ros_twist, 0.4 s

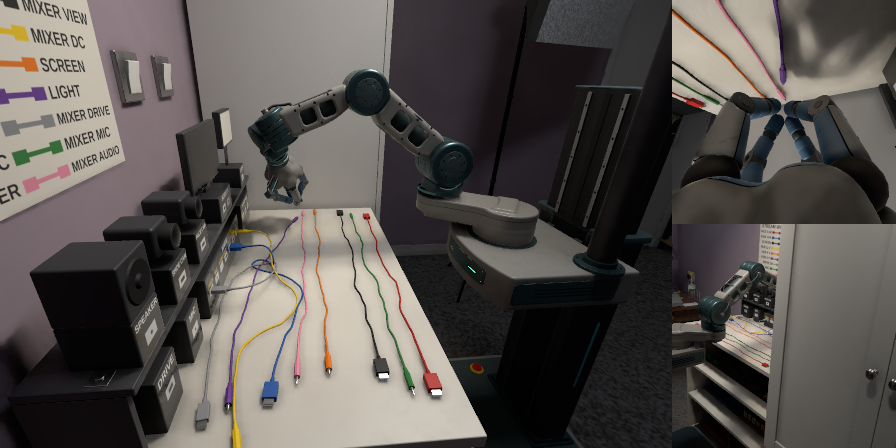R 577 -287 83, -21 -52 -83, 43 -81 40, 15, tips 0 -19 158, 13 0 157, 0 15 159, -13 0 157. Base. Camera 553 721 430, -10 -91 -40, -99 10 1

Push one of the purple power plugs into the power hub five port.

twist: {linear: {x: -0.001, y: 0.000, z: -0.024}, angular: {x: 0.00, y: 0.00, z: 0.01}}
gripper: {position: 0.013}
thumb: {thumb_x: 0.000, thumb_y: 0.000, thumb_z: 0.000}
index: {index_x: 0.000, index_y: 0.000, index_z: 0.000}
middle: {middle_x: 0.000, middle_y: -0.001, middle_z: -0.003}
ring: {ring_x: 0.000, ring_y: 0.000, ring_z: 0.000}
cmd_vel: {linear: {x: 0.000, y: 0.000}, angular: {z: 0.000}}
